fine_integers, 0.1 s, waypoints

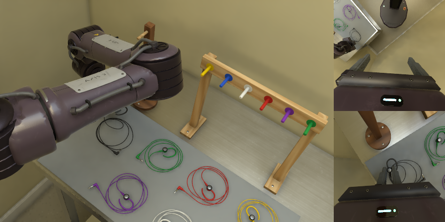R 451 -424 59, 10 -32 -94, -94 -33 1, 15. L 373 -53 500, 0 0 -100, 0 100 0, 110. Camera -234 -396 911, 60 -17 -78, -15 -98 9
45096,-42375,5883,23737,-16879,3982,1466,37256,-5260,49993,11,-31387,-31,11000

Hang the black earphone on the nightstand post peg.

44768,-41998,10456,25901,-14230,6541,763,37231,-5258,50018,14,-31405,-17,11000
